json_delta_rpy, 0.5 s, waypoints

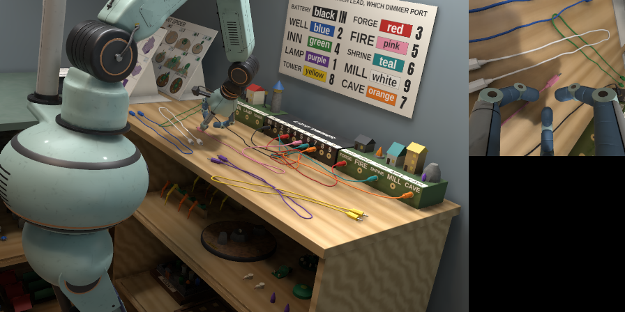R 425 235 36, -4 57 -82, 83 48 29, 27, tips 0 -21 133, 19 11 132, -19 11 132. Base. Camera -437 -1158 539, 54 77 -34, 84 -54 11

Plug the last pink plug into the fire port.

{"arm": {"position": {"x": -1.4, "y": 32.0, "z": -12.3}, "rotation": {"roll": 0.2, "pitch": 0.5, "yaw": 0.4}, "grip": 0.20, "thumb": {"thumb_x": 0.0, "thumb_y": -0.8, "thumb_z": -0.1}, "index": {"index_x": 0.7, "index_y": 0.7, "index_z": 0.5}, "middle": {"middle_x": 0.1, "middle_y": 0.0, "middle_z": 0.1}}}
